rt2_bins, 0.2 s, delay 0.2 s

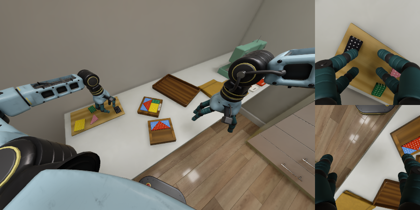R 409 -83 246, 0 0 -100, 0 100 0, 112, tips 19 -66 131, 19 66 131, -19 66 131, -19 -66 131. L 388 467 91, 7 -1 -100, -99 10 -7, 31, tips 19 24 131, 19 -23 131, -19 -24 131, -19 24 131. Base. Camera 124 31 597, 60 24 -76, 38 -92 0

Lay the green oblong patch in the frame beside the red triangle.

0 128 128 128 128 128 128 0 128 128 128 128 128 128 128 128 128 128 128 128 125 169 124 130 132 107 182 128 128 128 128 128 128 128 128 128 128 128 128 128 128 128
